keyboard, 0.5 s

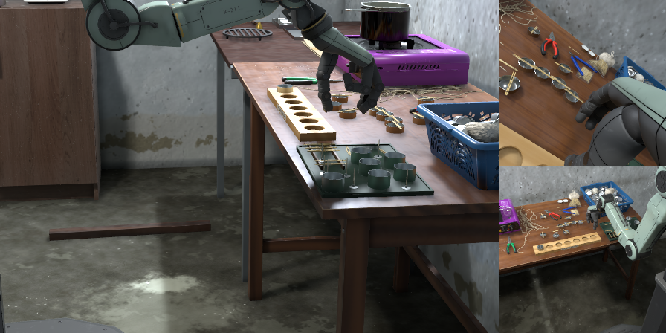R 201 407 1652, 0 100 1, 99 0 12, 52, tips 19 20 149, 31 92 150, 8 91 150, -13 48 79. Camera 480, 0 31 95, 100 -1 0

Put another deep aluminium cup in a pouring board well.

> d37 s113
